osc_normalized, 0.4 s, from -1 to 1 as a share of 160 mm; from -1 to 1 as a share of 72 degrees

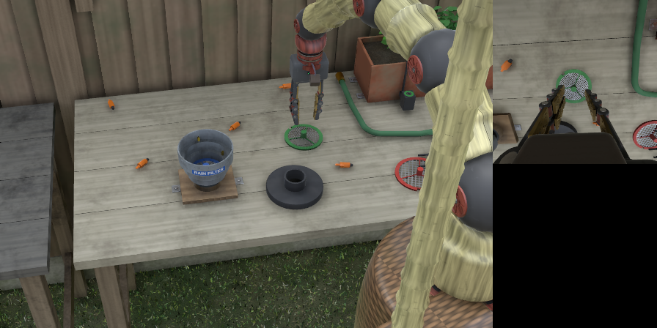R 769 -155 83, -1 1 -100, -35 -94 0, 44. Camera -470 724 1316, 64 -36 -68, -49 -87 -1

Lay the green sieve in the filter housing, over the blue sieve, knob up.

[0.000, -0.017, -0.165, -0.006, -0.002, -0.014, 0.33]
